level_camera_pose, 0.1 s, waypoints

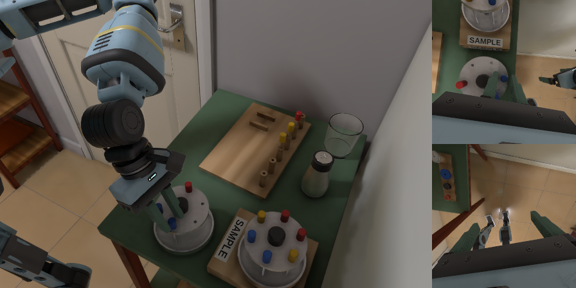R -198 709 75, 0 100 0, -10 0 -99, 110. L -90 522 307, 34 91 -26, -60 0 -80, 25. Base. Camera 1474, -1 73 69, 100 1 0
R450677269500600500490500401110 L477631327534591474440500420025 B500500500

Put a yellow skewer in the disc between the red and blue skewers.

L478626327533591475440500420025
